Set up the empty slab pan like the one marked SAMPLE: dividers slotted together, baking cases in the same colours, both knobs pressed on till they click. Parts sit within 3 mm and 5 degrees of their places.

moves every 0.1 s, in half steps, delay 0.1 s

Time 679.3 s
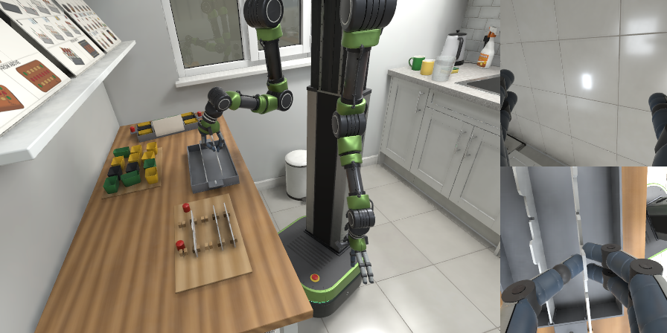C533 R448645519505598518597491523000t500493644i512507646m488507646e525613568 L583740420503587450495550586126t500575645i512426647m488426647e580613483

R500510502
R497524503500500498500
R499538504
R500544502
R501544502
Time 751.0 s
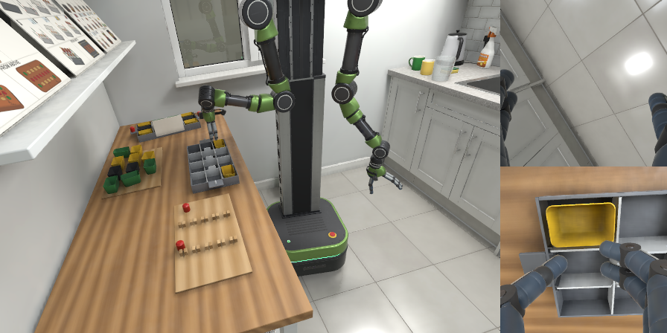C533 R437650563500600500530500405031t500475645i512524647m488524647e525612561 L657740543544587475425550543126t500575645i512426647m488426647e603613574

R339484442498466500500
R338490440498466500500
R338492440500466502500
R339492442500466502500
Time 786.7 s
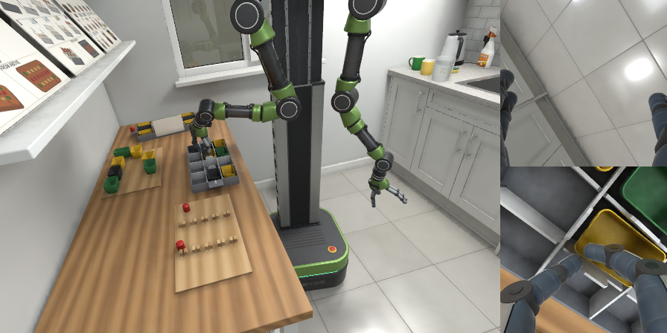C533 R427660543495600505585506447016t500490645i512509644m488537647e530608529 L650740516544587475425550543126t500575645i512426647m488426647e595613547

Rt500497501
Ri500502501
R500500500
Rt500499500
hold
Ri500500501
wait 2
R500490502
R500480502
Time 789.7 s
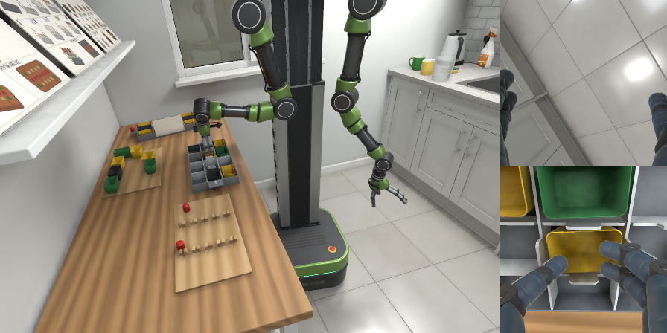C533 R435657540499600500530501405031t500475646i512524647m488524647e526610534 L650740516544587475425550543126t500575645i512426647m488426647e595613547

hold
hold
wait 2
R500506500
R500514500
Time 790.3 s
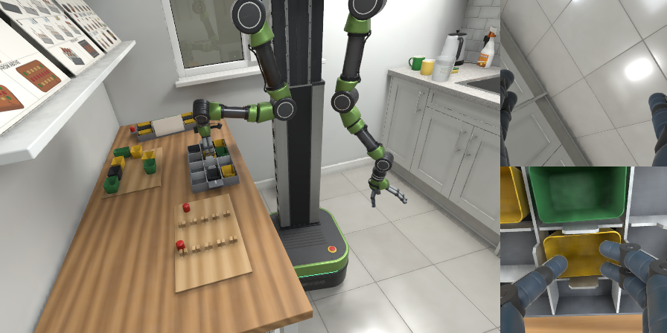C533 R435658540500600500529500404031t500475646i512524647m488524647e525610534 L650740516544587475425550543126t500575645i512426647m488426647e595613547

R500518500
R502516500
R501510502
hold
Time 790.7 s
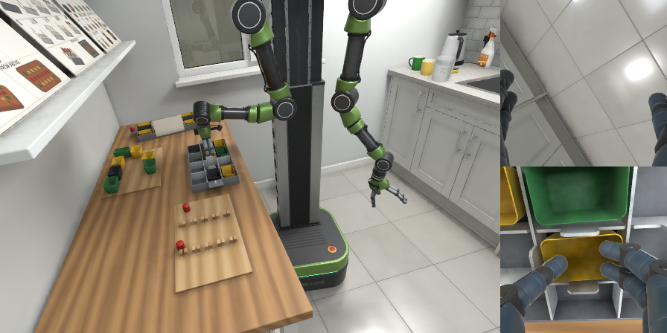C533 R435660540500600500529500404031t500475646i512524647m488524647e526610534 L650740516544587475425550543126t500575645i512426647m488426647e595613547

hold
R500502500
Rm500501500
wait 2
R498502500500502500500
R498502500500504500500i500500499
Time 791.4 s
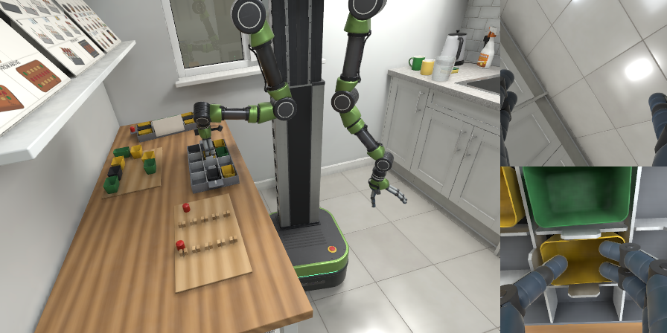C533 R435661540500600500529500404030t500475646i512523647m488523646e526610534 L650740516544587475425550543126t500575645i512426647m488426647e595613547

R496502501500506500500m500502500
hold
R496500501500506500500
hold
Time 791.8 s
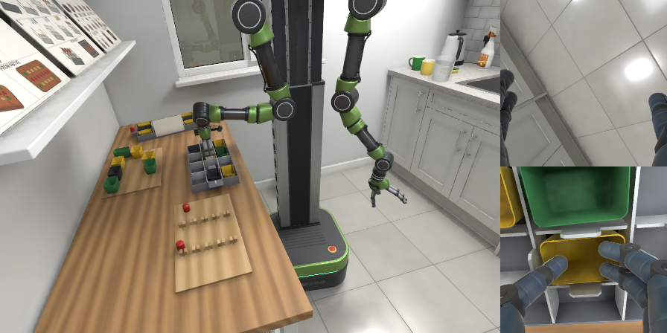C533 R435661540500600500526500403030t500476645i512523646m488523646e525610534 L650740516544587475425550543126t500575645i512426647m488426647e595613547

R498500501500506500500i500501501
R498500501
R498500501500506500500
hold
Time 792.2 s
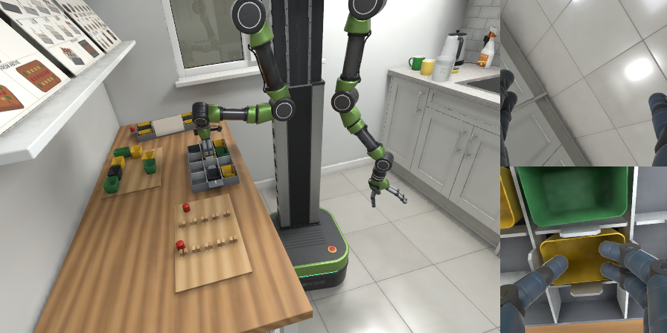C533 R434661540500600500523500403030t500476645i512523646m488524646e524610533 L650740516544587475425550543126t500575645i512426647m488426647e595613547

Rm500500501
Ri500501500
Rt500499500m500499500
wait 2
R498490500
R500480500
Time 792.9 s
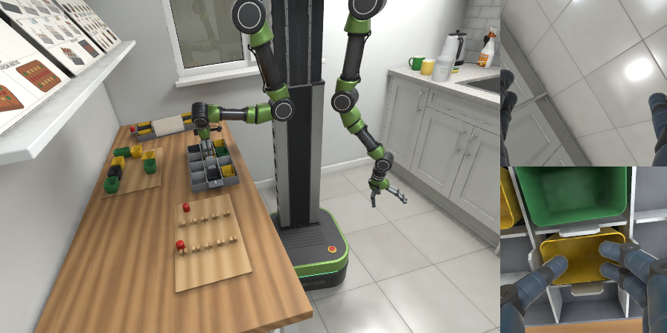C533 R434661540500600500522500402030t500476645i512523646m488523647e524610533 L650740516544587475425550543126t500575645i512426647m488426647e595613547

R500470500
R500468500
R500476502
hold
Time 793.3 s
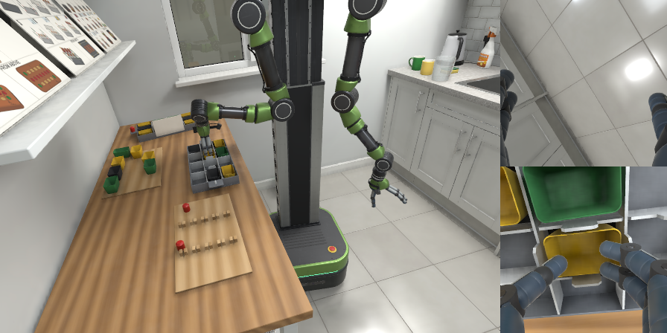C533 R434657540500600500522500402031t500475645i512524646m488523647e523610533 L650740516544587475425550543126t500575645i512426647m488426647e595613547

hold
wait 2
L500502500
L500506500e500506500
R500498500e498514501 L500512500e500514500
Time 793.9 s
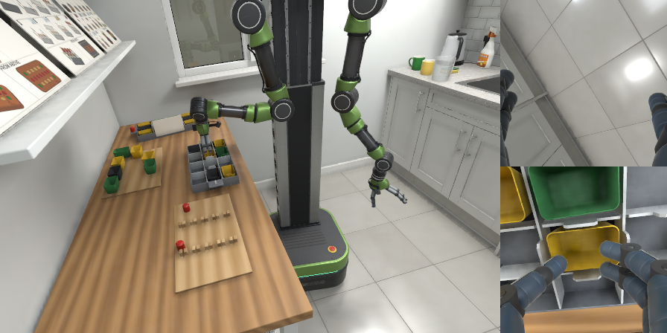C533 R434655540500600500522500402031t500475645i512524646m488523647e523610533 L650740516544587475425550543126t500575645i512426647m488426647e595613547

Re496524501 L500520500e498522501
Re494532501 L500528500e498530501
Re492538500 L500536500e500536500
Re490546500 L500542500e500542500
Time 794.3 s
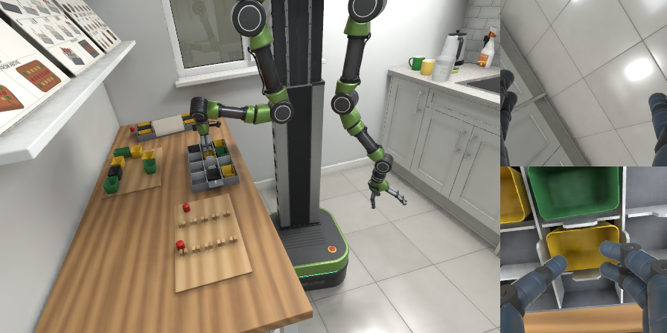C533 R434655540500600500522500402031t500475645i512524646m488523647e522614533 L650743516544587475425550543126t500575645i512426647m488426647e596616547

Re488550499 L500546500e500548500
Re484556498 L500550500e500552500
Re482558498 L500552502e500554500
Re480560497 L500554502e500554500
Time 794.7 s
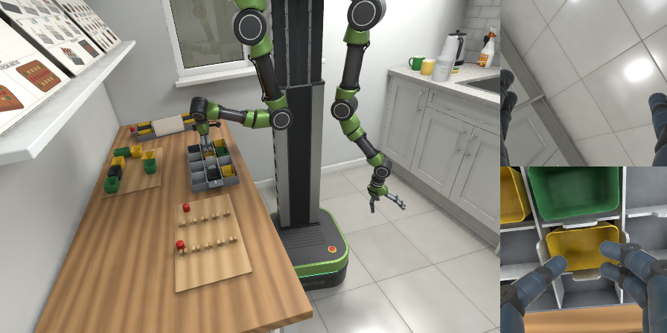C533 R434655540500600500522500402031t500475645i512524646m488523647e521621533 L650751516544587475425550543126t500575645i512426647m488426647e596624547

Re478560499 L500554502e500554500
Re476560498 L500554500e500554500
Re474558498 L500550500e498552501
Re474554498 L500546500e498548501
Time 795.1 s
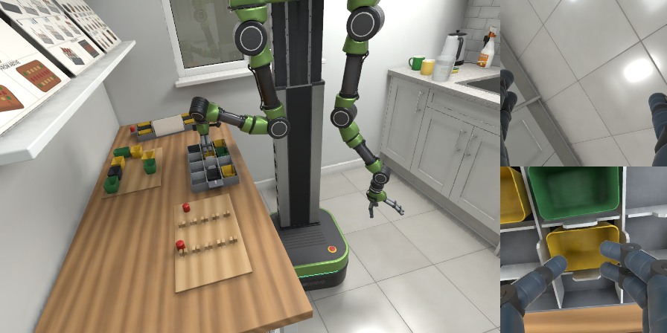C533 R434655540500600500522500402031t500475645i512524646m488523647e518631533 L650760516544587475425550543126t500575645i512426647m488426647e596633547

Re478546499 L500540500e498542501
R500502500e480538497 L500534500e500534500
Re484530498 L500526500e500526500
L500518500e500518500
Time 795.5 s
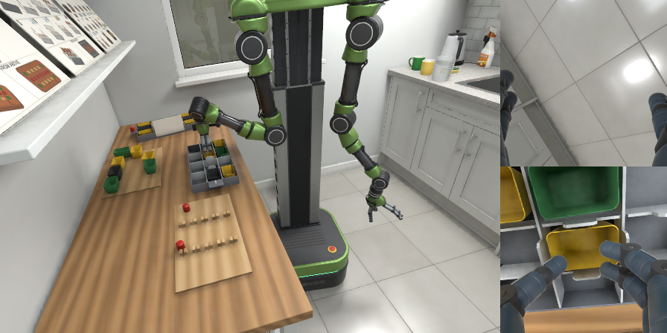C533 R434655540499600500522500402031t500475645i512524646m488523647e514639532 L650767516544587475425550543126t500575645i512426647m488426647e595640547

hold
hold
hold
R493486502501496502500
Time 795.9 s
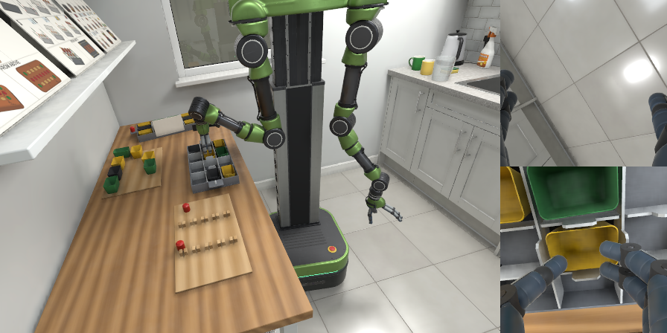C533 R434655540500600500522500402031t500475645i512524646m488523647e513642532 L650769516544587475425550543126t500575645i512426647m488426647e595642547

R479470503503492505500 L502502500
R444458503503486505500
R406460504502482500500
R369468507499478498500
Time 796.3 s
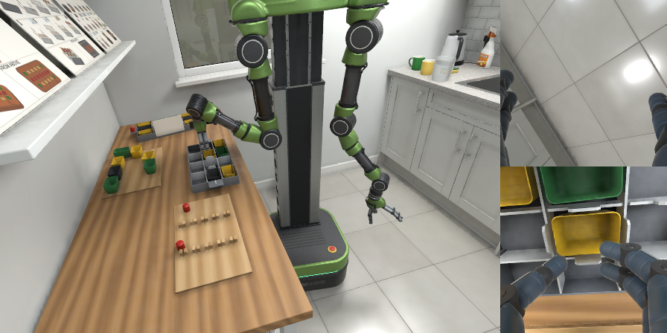C533 R427650540498600501528502404031t500475645i512524646m488523647e504643531 L650770516544587475425550543126t500575645i512426647m488426647e596642547

R348478508499474496500
R337486510499472496500
R335492509500468498500
R333494509500468500500
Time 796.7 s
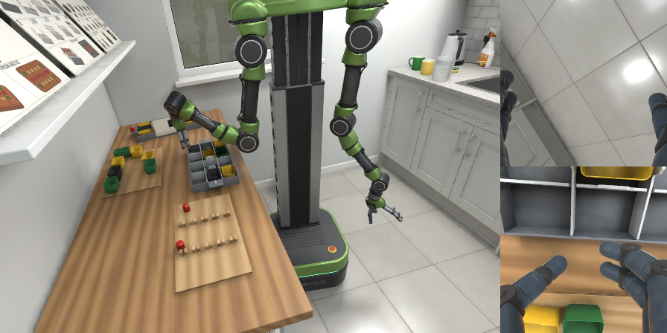C533 R401647541501600500543500410031t500475645i512524646m488523647e478641529 L650769516544586475425550543126t500575645i512426647m488426647e596642547

R333496509500468502500
R333496509500468502500
R333496509499466504500
R334496507499466504500
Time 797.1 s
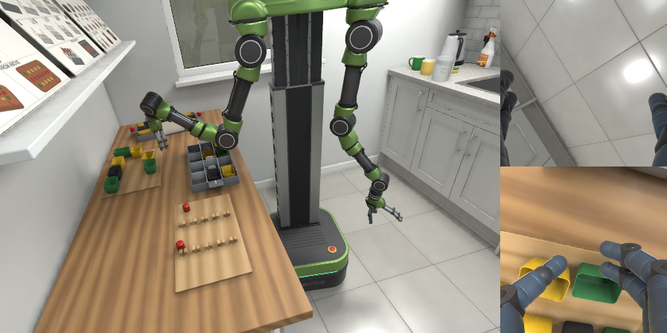C533 R377647543502600500557499418031t500475645i512524646m488523647e462637529 L650769516544586475425550543126t500575645i512426647m488426647e596642547

R333498509499468504500
R336498507500468502500
R336498507500468502500
R340500506499468504500
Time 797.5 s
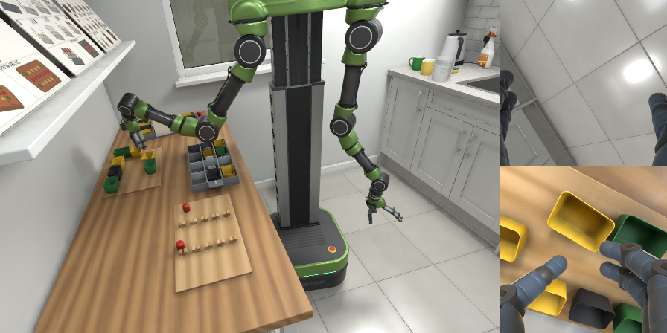C533 R349646544502600501571499430031t500475645i512524646m488523647e442626530 L650769516544586475425550543126t500575645i512426647m488426647e596642547

R344506507499468504500
R356516508499472504500
R371524508499474504500
R403532503499480504500
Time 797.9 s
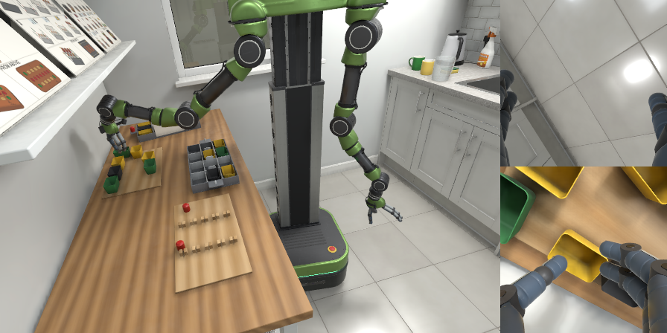C533 R323648545502600501582499443031t500475645i512524646m488523647e424609532 L650769516544586475425550543126t500575645i512426647m488426647e596642547

R436536501
R469528499499494504500
hold
R498506500
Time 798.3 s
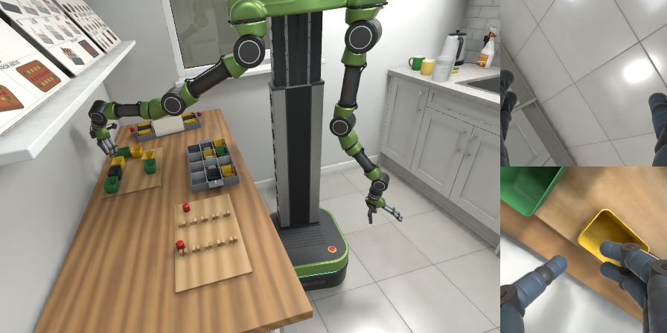C533 R312653546501600500586499449031t500475645i512524646m488523647e413593533 L650769516544586475425550543126t500575645i512426647m488426647e596642547

hold
hold
hold
Rt500511500i500490500m500513500
hold
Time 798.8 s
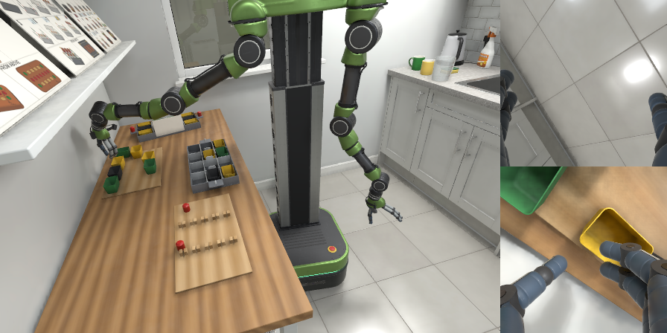C533 R312653546500600500586500449031t500475645i512524647m488524647e413592533 L650769516544586475425550543126t500575645i512426647m488426647e596642547

Ri500491500m500512500
hold
hold
hold
hold
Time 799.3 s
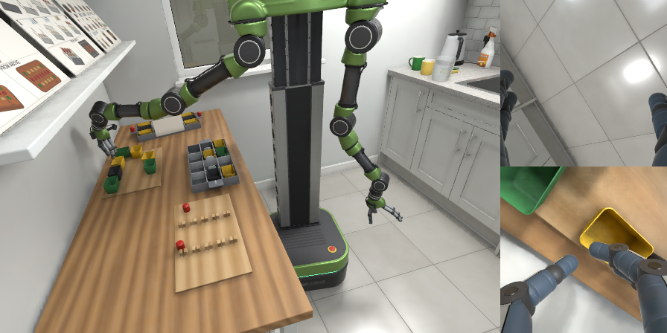C533 R312653546500600500586500449022t500486645i512513647m488537647e413592533 L650769516544586475425550543126t500575645i512426647m488426647e596642547

hold
hold
hold
R504498501
R506496499
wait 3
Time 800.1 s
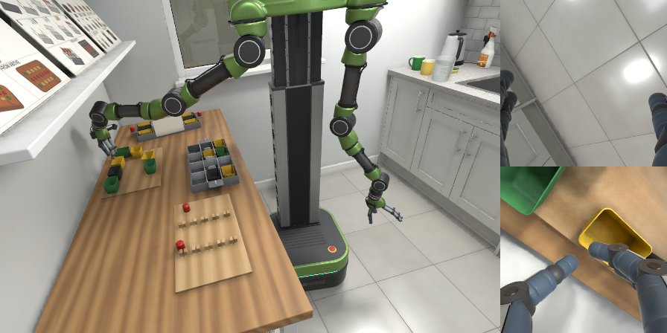C533 R312653545500600500586500449022t500486645i512513647m488537647e414593533 L650769516544586475425550543126t500575645i512426647m488426647e596642547

hold
R506512501
R507526504
R507538504
R506538501
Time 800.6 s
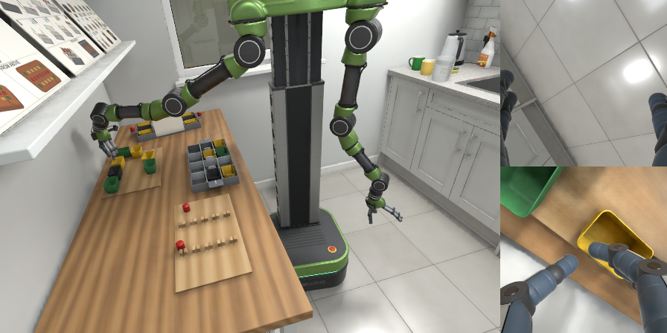C533 R313656546500600500586500449022t500486645i512513647m488537647e414594533 L650769516544586475425550543126t500575645i512426647m488426647e596642547

R502526500
hold
hold
hold
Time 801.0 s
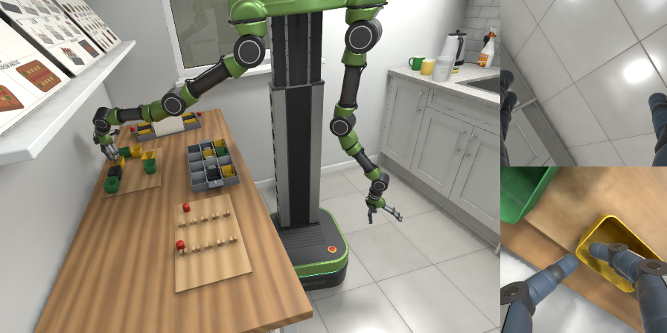C533 R313660546500600500586500449022t500486645i512513647m488537647e414593533 L650769516544586475425550543126t500575645i512426647m488426647e596642547

hold
Rt500502501i500496499
hold
Rt500503500i500496499
Rt500504499i500496498
Rt500504499i500496499
Rt500503499i500496498
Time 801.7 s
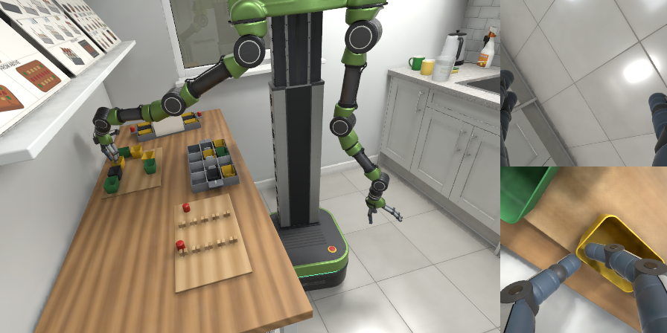C533 R313660546500600500586500449017t500489646i512509645m488537647e414593533 L650769516544586475425550543126t500575645i512426647m488426647e596642547

Ri500496498
hold
Rt500502499i500496498
Rt500503499
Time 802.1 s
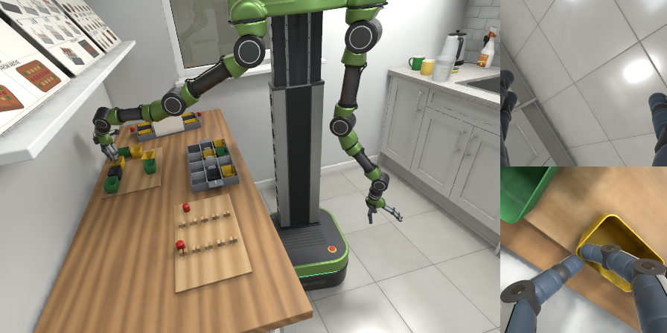C533 R313660546500600500586500449013t500491645i512506644m488537647e414593533 L650769516544586475425550543126t500575645i512426647m488426647e596642547

hold
hold
R504482501
R504464501t500502500
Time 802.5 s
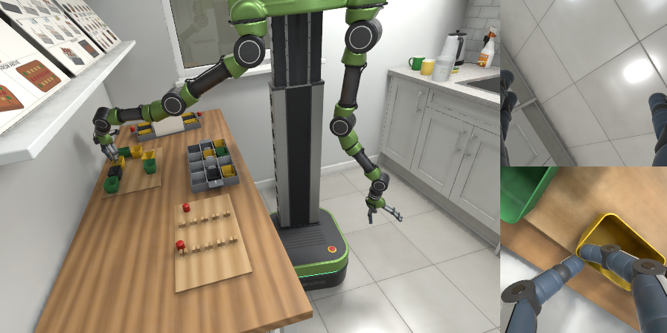C533 R313660546500600500586500449012t500492645i512505644m488537647e414593533 L650769516544586475425550543126t500575645i512426647m488426647e596642547

R504436501
R504420501
R502420500
R502434500
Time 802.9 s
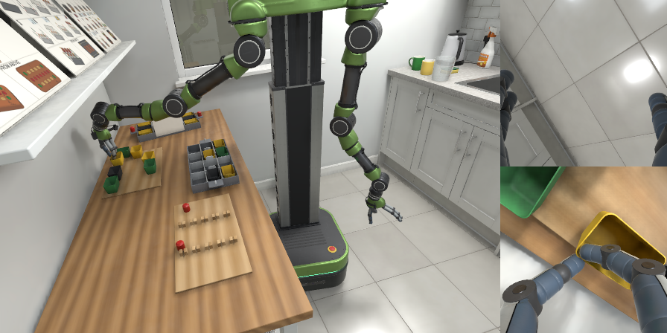C533 R313652546500600500586500449012t500492645i512505644m488537647e415595533 L650769516544586475425550543126t500575645i512426647m488426647e596642547

R502458499
hold
hold
hold
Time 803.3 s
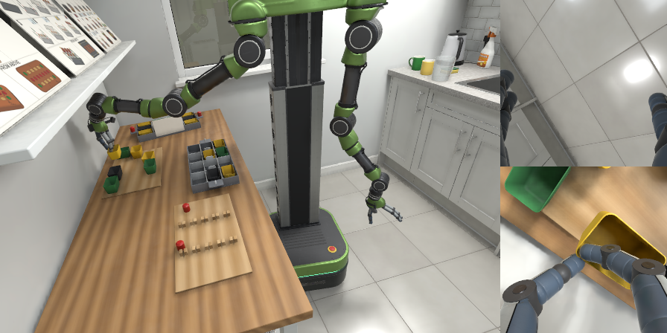C533 R313644546500600500586500449012t500492645i512505644m488537647e414594533 L650769516544586475425550543126t500575645i512426647m488426647e596642547

hold
L500498500
R502500500e498490500 L500492500e498492501
Re498482500 L500482500e498482501
Re500470500 L502472500e500472500
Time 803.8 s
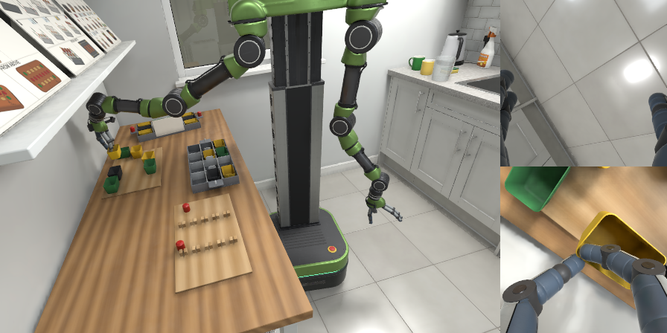C533 R313644546500600500586500449012t500492645i512505644m488537647e414594533 L650769516544586475425550543126t500575645i512426647m488426647e596642547

Re500462500 L502464500e500462500
R504500501e500456500 L501458502e500456500
Re498448500 L502454500e500452500
Re498444500 L500452500e500450500
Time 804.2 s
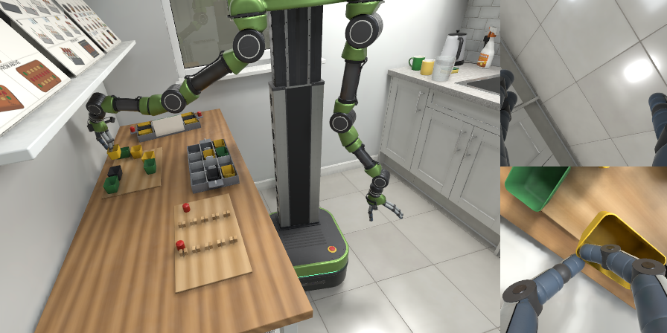C533 R313644546500600500586500449011t500492645i512505644m488537647e414587533 L650763516544586475425550543126t500575645i512426647m488426647e595635547

Re496442501 L500454500e500452500
R502496500e494446501 L500456500e500456500
Re494452501 L502462500e500462500
Re494460501 L502470500e500470502
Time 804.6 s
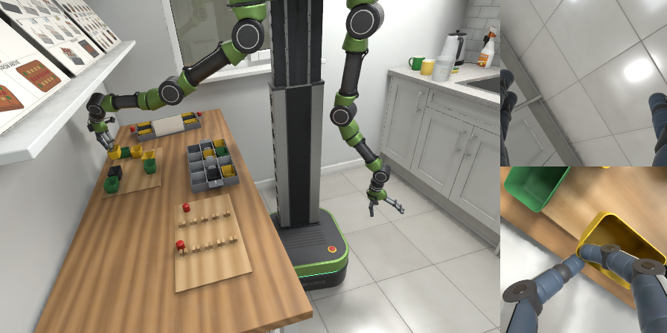C533 R313644546501600500586500449011t500492645i512505644m488537647e414578533 L650755516544586475425550543126t500575645i512426647m488426647e596627547

R504496501 L502482500e500480502
hold
hold
hold
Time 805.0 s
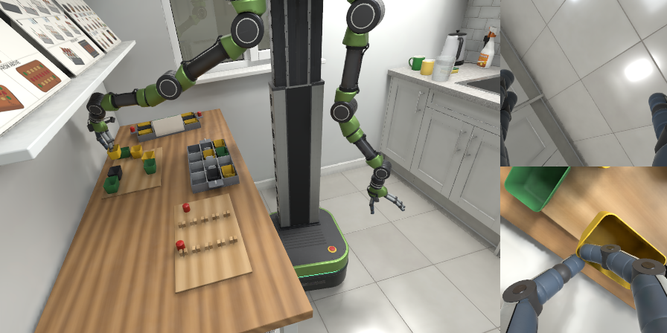C533 R313644546500600500586500449011t500492645i512505644m488537647e414575533 L650752516544586475425550543126t500575645i512426647m488426647e596625547

R518496494
R537496484
R567496469502502500500
R593492457
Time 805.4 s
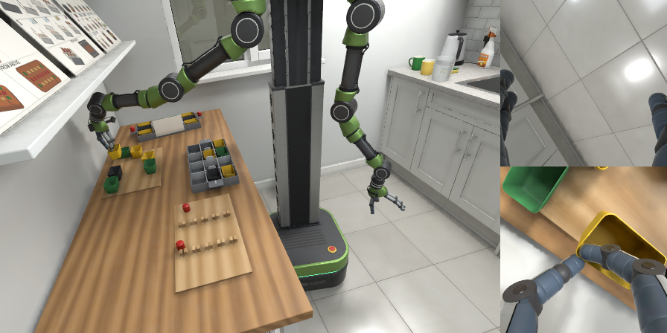C533 R315644545500600500586500449011t500492645i512505644m488537647e416580533 L650752516544586475425550543126t500575645i512426647m488426647e596625547

R618492444
R636490438
R646490433502500499500
R650490432
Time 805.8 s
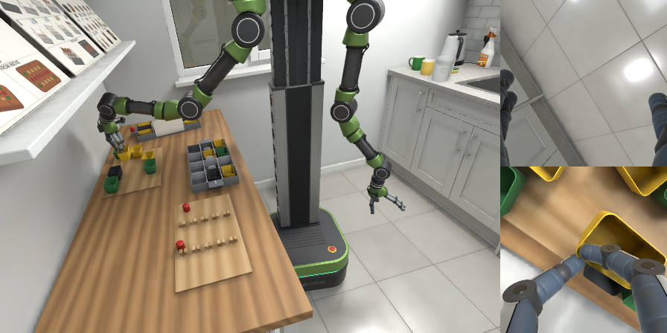C533 R331643537499600501586501448011t500492645i512505644m488537647e433600529 L650752516544586475425550543126t500575645i512426647m488426647e596625547

R651490430502502499500
R649492429502502499500
R648492431502502499500
R648492431502502499500
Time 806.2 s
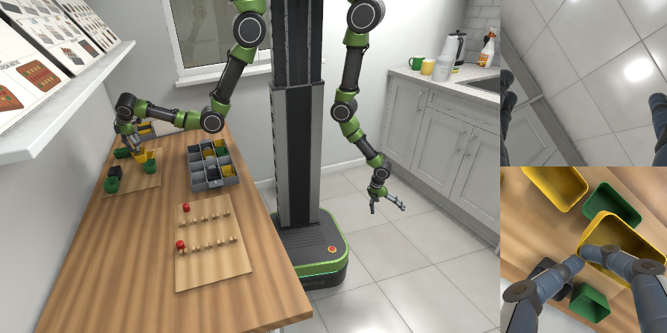C533 R356641525499600503585503448011t500492645i512505644m488537647e453614525 L650752516544586475425550543126t500575645i512426647m488426647e596625547

R650490432
R648490431502502499500
R648492431
R648492433502500499500
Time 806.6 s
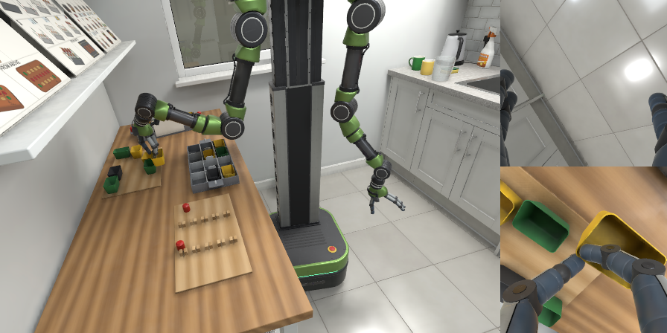C533 R380640514498600504585504447011t500492645i512505644m488537647e471622523 L650752516544586475425550543126t500575645i512426647m488426647e596625547

R646496435502500499500
R641500436502502499500
R632510439502502499500
R618518444
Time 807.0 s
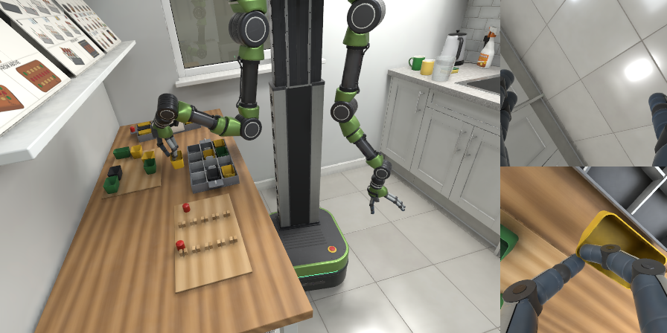C533 R404639503498600506585505447011t500492645i512505644m488537647e488625525 L650752516544586475425550543126t500575645i512426647m488426647e596625547

R590528458
R560534473
R530528487500500498500
hold
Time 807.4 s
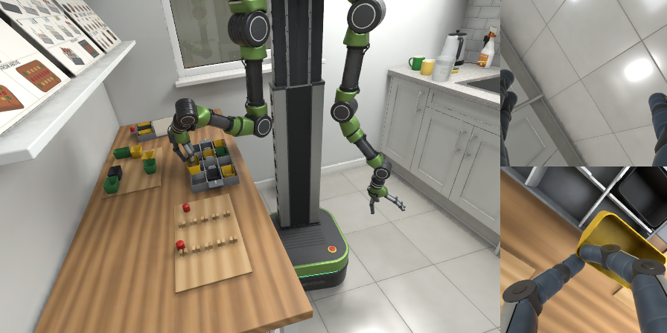C533 R420643495498600507584505447011t500492645i512505644m488537647e497626530 L650752516544587475425550543126t500575645i512426647m488426647e596625547

R502506499
hold
hold
hold
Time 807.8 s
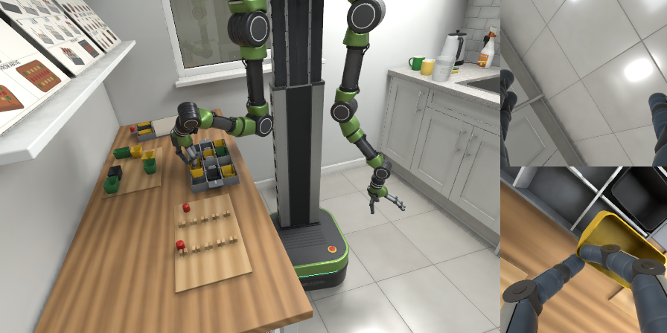C533 R422645494499600507584505447011t500492645i512505644m488537647e498626531 L650752516544587475425550543126t500575645i512426647m488426647e596625547

hold
hold
R500500502
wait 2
R501518504497500505500
R501536506496500509500
R502560507
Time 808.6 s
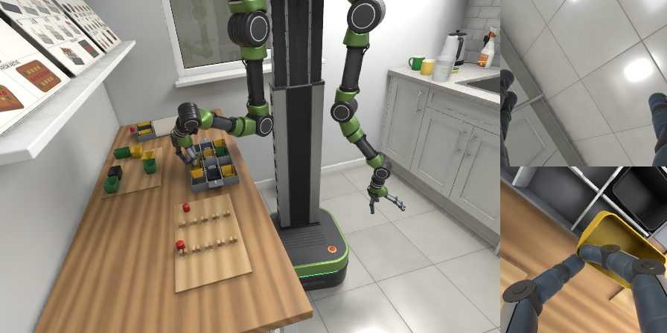C533 R422647494497600506584506447011t500492645i512505644m488537647e499626531 L650752516544587475425550543126t500575645i512426647m488426647e596625547

R501568504497500505500
R501564502
R502550500
R502530500
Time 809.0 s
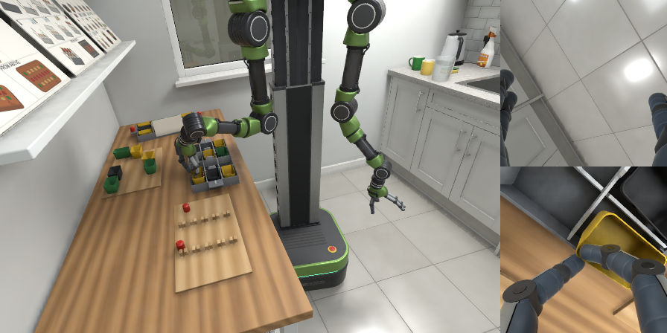C533 R422657495494600505584507446011t500492645i512505644m488537647e503625536 L650752516544587475425550543126t500575645i512426647m488426647e596625547

hold
hold
R500500502
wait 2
Rt500498500i500502500
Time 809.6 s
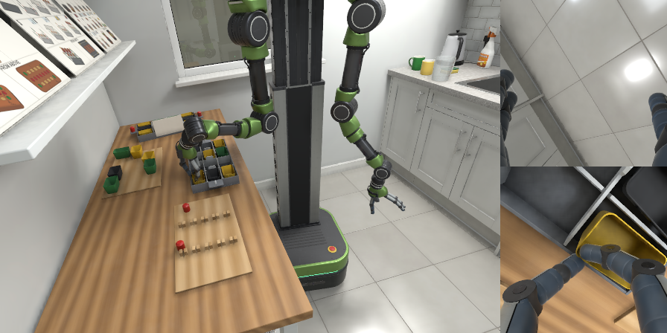C533 R422660495494600504584507447011t500493645i512505644m488537647e504625536 L650752516544587475425550543126t500575645i512426647m488426647e596625547

hold
hold
Rt500498500i500502500
Ri500503501
